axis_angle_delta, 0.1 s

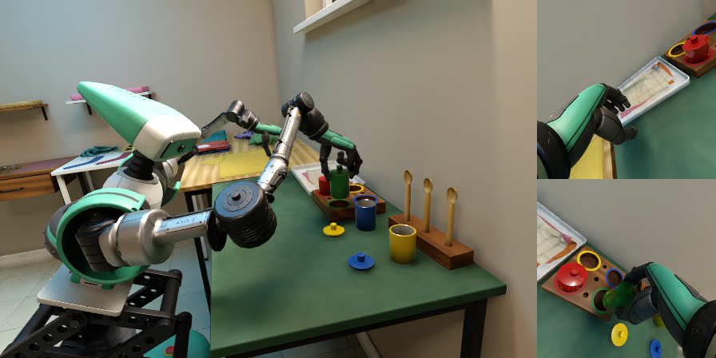R 688 -52 908, 0 1 -100, 100 1 0, 45, tips 14 16 124, 24 76 125, 6 76 125, -10 43 56, -22 42 51. L 587 284 902, 18 0 -98, -98 5 -18, 41, tips 14 -19 124, 21 -75 125, 4 -75 126, -13 -75 122, -28 -77 109. Base. Camera 397 -838 1189, 12 94 -31, 98 -16 -11

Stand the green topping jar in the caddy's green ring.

right position: 0.0 1.2 -1.4; rotation: 0.83 -0.52 0.19 0.1; gripper: 3.0; thumb: 0.1 2.1 -0.4; index: -0.1 -0.9 -0.2; middle: 0.0 -1.2 -0.3; ring: 0.0 0.0 0.0; little: 0.0 0.0 0.0
left position: 0.0 0.0 0.0; gripper: 4.1; thumb: 0.0 0.0 0.0; index: 0.0 0.0 0.0; middle: 0.0 0.1 0.0; ring: 0.0 0.0 0.0; little: 0.0 0.1 0.0
base: 0.0 0.0 0.0
